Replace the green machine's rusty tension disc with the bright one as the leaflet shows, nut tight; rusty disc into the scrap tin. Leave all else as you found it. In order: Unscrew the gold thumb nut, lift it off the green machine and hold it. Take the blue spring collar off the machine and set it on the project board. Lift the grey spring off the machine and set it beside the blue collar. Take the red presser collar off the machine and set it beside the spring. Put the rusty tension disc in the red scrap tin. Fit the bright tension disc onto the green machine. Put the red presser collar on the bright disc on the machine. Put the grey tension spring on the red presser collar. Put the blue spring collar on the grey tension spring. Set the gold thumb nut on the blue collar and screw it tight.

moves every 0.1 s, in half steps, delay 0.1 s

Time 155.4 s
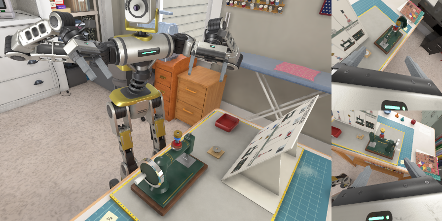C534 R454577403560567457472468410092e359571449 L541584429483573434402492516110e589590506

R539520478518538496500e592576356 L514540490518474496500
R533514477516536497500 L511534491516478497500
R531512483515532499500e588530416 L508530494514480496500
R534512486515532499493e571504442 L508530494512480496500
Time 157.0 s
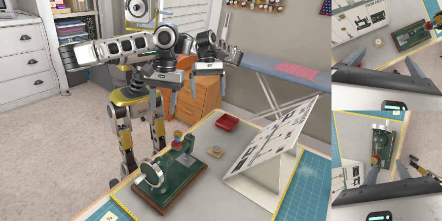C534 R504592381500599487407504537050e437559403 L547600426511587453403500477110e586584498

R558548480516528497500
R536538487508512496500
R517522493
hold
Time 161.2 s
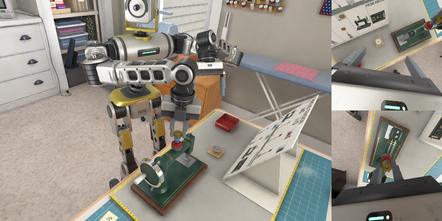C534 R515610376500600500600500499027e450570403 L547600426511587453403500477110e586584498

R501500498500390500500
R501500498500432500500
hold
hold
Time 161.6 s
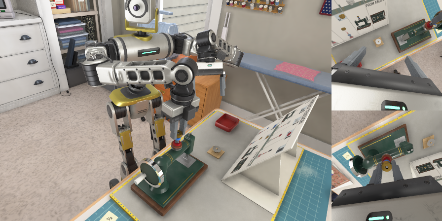C534 R515610376500600500574500567027e450570403 L547600426511587453403500477110e586584498

R501500498500500500500
hold
hold
R501500498500502500510
hold
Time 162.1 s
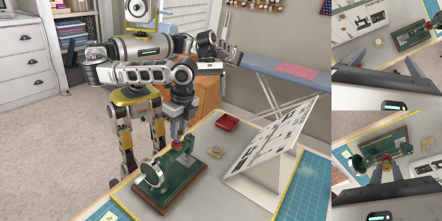C534 R515610376500600500573500568027e450570403 L547600426511587453403500477110e586584498

R502500501500510500500
R501498503500550500500
R500498500500594500500
R500500500500614500500
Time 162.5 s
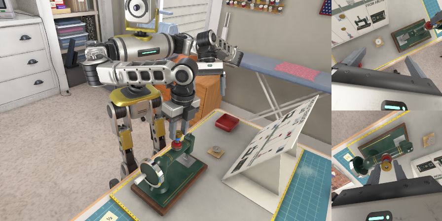C534 R515610376500600500583500555037e450570403 L547600426511587453403500477110e586584498

R500500500500618500500
R500500500500618500500
R500500500500618500500
R500500500500618500500
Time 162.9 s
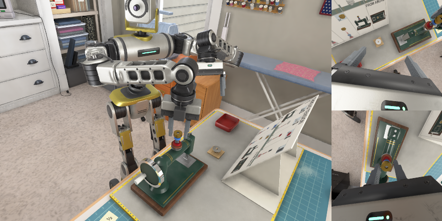C534 R515610376500600500596500471037e450570403 L547600426511587453403500477110e586584498

R500500500500618500500
R500500500500618500500e497492501
R500500500500618500500
R498500499500618500500
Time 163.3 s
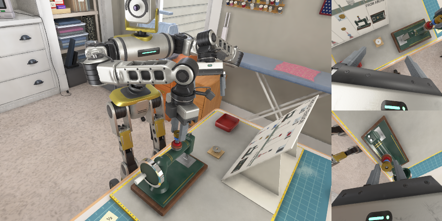C534 R515610376500600500536500407037e450569404 L547600426511587453403500477110e586584498

R500502500500618500500
R500500500500618500500
R500500500500616500500
R500500500500618500500
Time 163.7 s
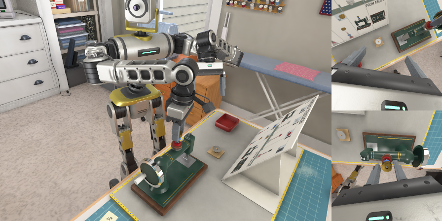C534 R515610376500600500450500414037e450569404 L547600426511587453403500477110e586584498

R500500500500618500500
R500500500500618500500
R500500500500618500500
R500500500499618502500
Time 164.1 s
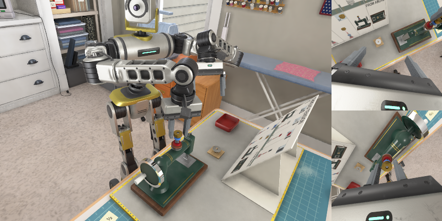C534 R515610376500600500401500485037e450568404 L547600426511587453403500477110e586584498

R500500500499618502500
R500500500500618500500
R500500500500618500500
R500500500500616500500
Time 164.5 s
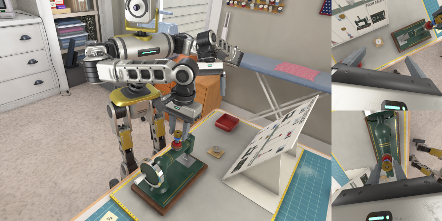C534 R515610376500600500427500569037e450568404 L547600426511587453403500477110e586584498

R500500500500608500500
R500500500500568500500
R500500500500524500481
hold
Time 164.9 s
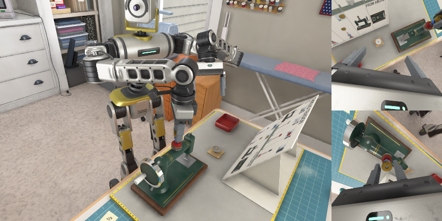C534 R515610376500600500492500600037e450568404 L547600426511587453403500477110e586584498

hold
hold
R500500500500492500500
R500500500500450500500
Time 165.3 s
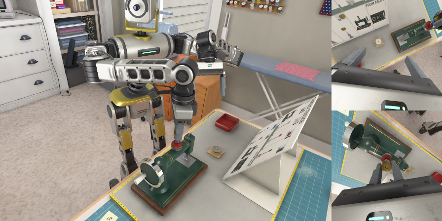C534 R515610376500600500493500600027e450568404 L547600426511587453403500477110e586584498

R500498500500406500500
R500498500500386500500
R501498498500382500500
R501498498500382500500
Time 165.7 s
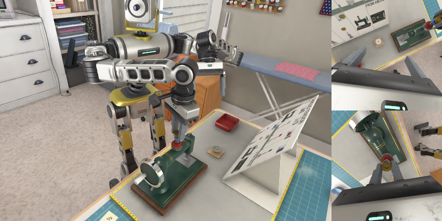C534 R515610376500600500439500579027e450568404 L547600426511587453403500477110e586584498

R501498498500382500500
R501498498500382500500
R501498498500382500500
R501498498500382500500
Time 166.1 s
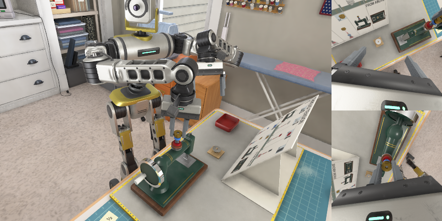C534 R515610376500600500400500501027e450569404 L547600426511587453403500477110e586584498

R501498498500382500500
R501498498500382500500
R501498498500382500500
R503498499500384500500
